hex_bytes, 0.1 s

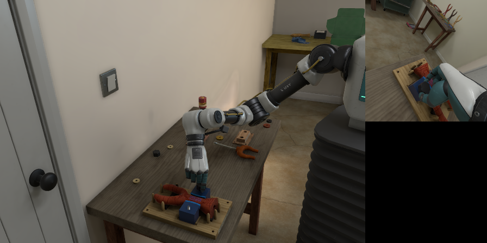R 40 670 855, 0 100 1, 3 1 -100, 17, tips 14 24 124, 16 67 125, 7 45 62, -10 43 56, -22 42 51. Base. Camera 755, -2 44 90, 100 4 0

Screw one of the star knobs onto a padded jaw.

8038037F380280587DFAA800800800800800800800800800800800800800800800800800800
